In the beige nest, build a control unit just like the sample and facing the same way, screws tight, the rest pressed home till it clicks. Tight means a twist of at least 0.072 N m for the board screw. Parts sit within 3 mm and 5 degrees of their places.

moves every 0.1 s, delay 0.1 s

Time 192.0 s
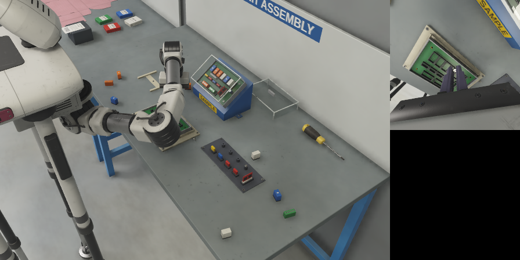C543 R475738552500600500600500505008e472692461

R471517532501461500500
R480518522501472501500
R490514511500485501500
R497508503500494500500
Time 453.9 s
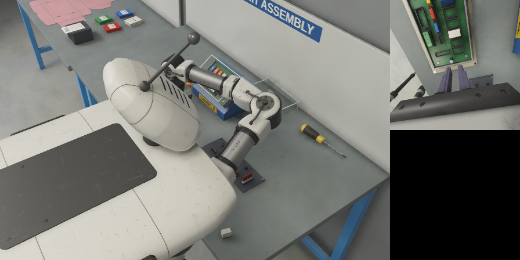C543 R481736522500600500583500555021e549681466

R546501455
R546501455
R546500455
R546500455
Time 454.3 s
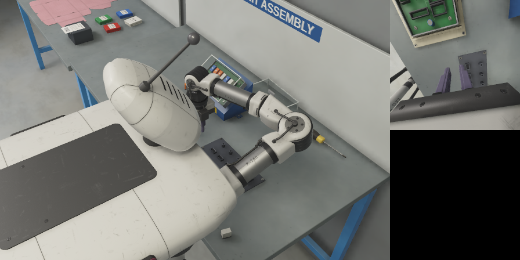C543 R501737503500600500583500555021e566681444

R546502455
R546504455
R544508456e515520435
R537515463e510523445
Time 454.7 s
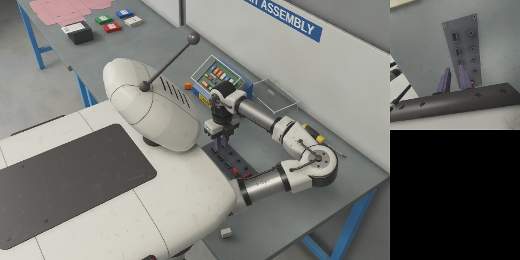C543 R521738484500600500583500555021e576686416

R528520473
R516518485
R506512494
R501506498
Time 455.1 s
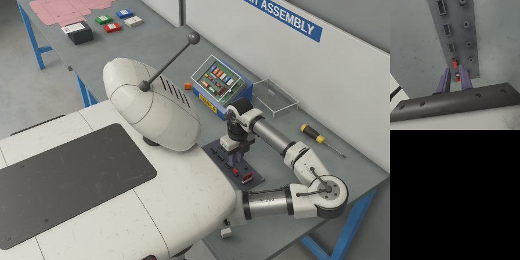C543 R531745474500600500583500555021e579694398

hold
hold
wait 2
R500512501500501500500
R500522501501503500500
